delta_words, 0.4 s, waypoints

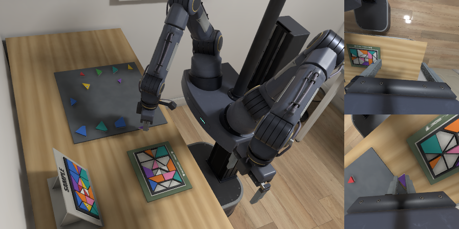R 49 945 837, 0 100 1, -7 1 -100, 19. L 323 728 472, 0 100 0, 43 0 -90, 110. Base. Camera 1000, 12 71 69, 99 -16 0

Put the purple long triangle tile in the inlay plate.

R right 21 down 5 near 48 ccw 45 close 9 L right 0 B500500500
